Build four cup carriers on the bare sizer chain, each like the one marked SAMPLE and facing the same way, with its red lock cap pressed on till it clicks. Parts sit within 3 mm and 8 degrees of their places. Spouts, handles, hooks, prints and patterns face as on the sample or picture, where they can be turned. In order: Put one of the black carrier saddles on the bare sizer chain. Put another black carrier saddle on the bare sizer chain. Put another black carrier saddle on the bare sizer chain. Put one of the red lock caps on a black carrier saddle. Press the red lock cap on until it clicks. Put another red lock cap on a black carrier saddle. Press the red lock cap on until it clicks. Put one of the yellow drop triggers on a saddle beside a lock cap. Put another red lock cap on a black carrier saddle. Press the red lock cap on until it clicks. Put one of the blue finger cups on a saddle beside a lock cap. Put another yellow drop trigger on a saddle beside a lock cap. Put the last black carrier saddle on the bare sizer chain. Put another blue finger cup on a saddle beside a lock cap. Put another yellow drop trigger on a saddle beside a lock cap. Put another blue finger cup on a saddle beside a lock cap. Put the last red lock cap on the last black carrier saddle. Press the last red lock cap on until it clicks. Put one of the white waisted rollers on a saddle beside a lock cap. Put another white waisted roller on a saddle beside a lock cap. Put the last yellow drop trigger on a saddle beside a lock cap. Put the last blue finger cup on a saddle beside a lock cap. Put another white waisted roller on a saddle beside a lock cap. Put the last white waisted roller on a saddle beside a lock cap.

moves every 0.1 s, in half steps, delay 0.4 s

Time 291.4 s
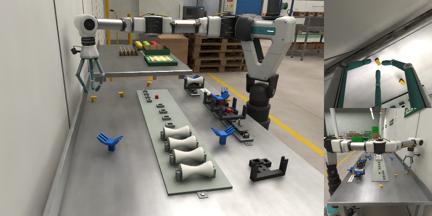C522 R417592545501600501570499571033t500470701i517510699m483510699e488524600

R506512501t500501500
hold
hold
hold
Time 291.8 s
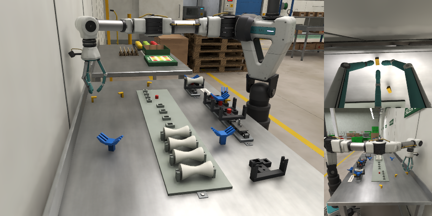C522 R418595545501600501533499595027t500479700i517510699m483510699e488525601

hold
R504510499
R506522499498502500500
R506530499
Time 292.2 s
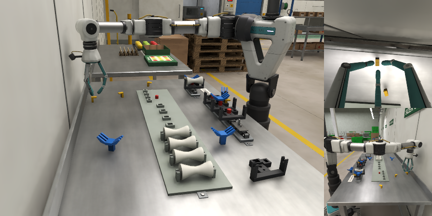C522 R418597545501600501525499597026t500480699i517510699m483510699e488526602

R504528499
R504518499
hold
hold
hold
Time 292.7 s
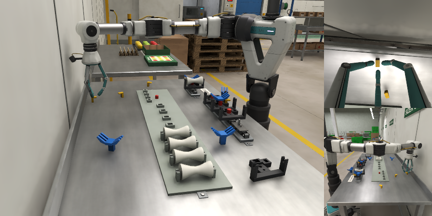C522 R419600545501600501525499597026t500480699i517510699m483510699e488527602

R504496501
hold
Rt500503500i498499500m501499500
Rt500505500i497498500m503498500
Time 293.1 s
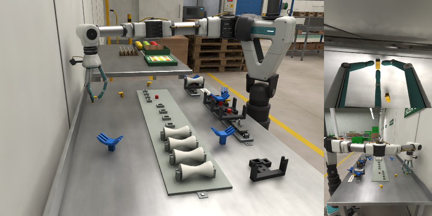C522 R419602545501600501526499597026t500480699i517510699m483510699e488528602

Rt500505500i496498500
Rt500505500i496498500m503498500
Rt500505500i497498500m503498500
Rt500501500i496498500m503498500
Ri501500500m499500500
Rt500505498i495496498m504498498
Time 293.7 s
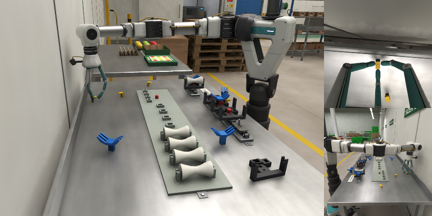C522 R419602545501600501526499597019t500485699i514508699m486508699e488528602

Rt500510497i490494496m509495497
Ri489493496m510494497
R504494501
R504476501
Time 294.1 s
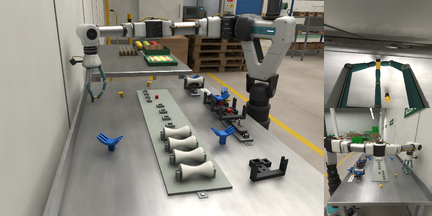C522 R419602545501600500526499597016t500486700i512508700m487507699e488528602

R506452501m508495497
R508422499
R519404497
R545410486e501464516
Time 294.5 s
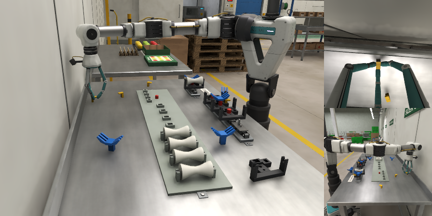C522 R419602545501600501526499597013t500488699i512508699m489506699e488528602

R579432475e502472537
R611454467
R633466460500502498500
R644472456
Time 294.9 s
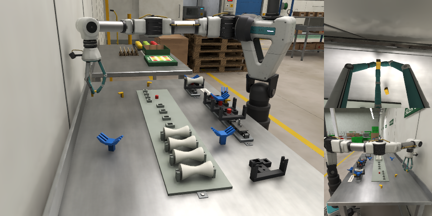C522 R419593545501600500526500597013t500488699i512508699m489506699e488524603

R650476455502504498500
R652478454
R652478454
R652478454500502498500
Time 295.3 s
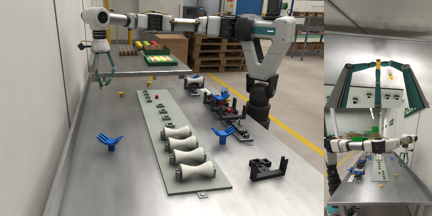C522 R433584540500600500526500597013t500488699i512508699m489506699e488521610

R652480454500502498500i491492496
R652482454500504498500
R652482454
R652484454500504498500e497496461
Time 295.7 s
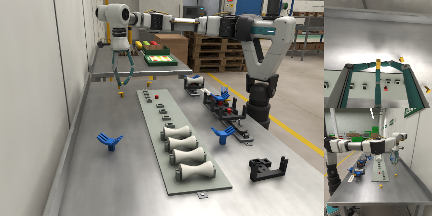C522 R456581533500600501527499596013t500488699i511508699m489506699e489520614

R650484453e496494451
R650486453502504498500e497490447
R652488454
R652490454
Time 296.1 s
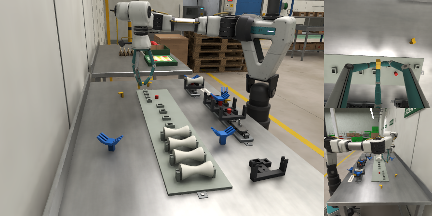C522 R479578526500600501529499596013t500488699i512507699m489506699e489520612

R652490454500502498500
R652492454500504498500
R650494453
R652494454
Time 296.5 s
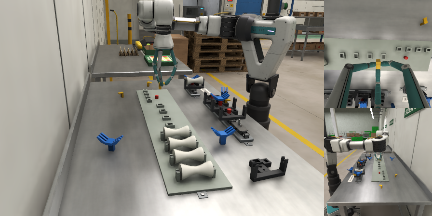C522 R502576518500600502531498595013t500488699i512507699m489506699e488519603

R652496454500502498500e523490390
R652498454
R652504454500502498500
R650514453500502498500
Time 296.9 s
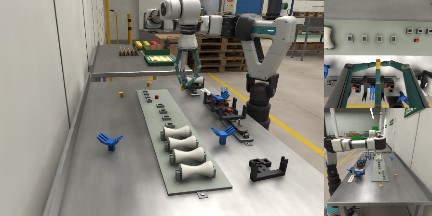C522 R525575511501600502532497595013t500488699i512507699m489506699e489518588

R646526455
R631540460500502500500
R611552467500502500500
R577558479
